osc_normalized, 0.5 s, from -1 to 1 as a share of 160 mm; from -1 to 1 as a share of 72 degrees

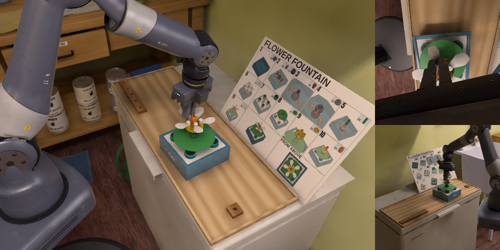R 472 -181 164, 3 17 -98, 98 -21 -1, 8. Base. Camera -121 -560 746, 63 40 -67, 54 -84 0

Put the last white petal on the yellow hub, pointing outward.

[0.003, 0.000, -0.004, 0.000, -0.002, 0.007, 0.58, 0.000, 0.000, 0.000]
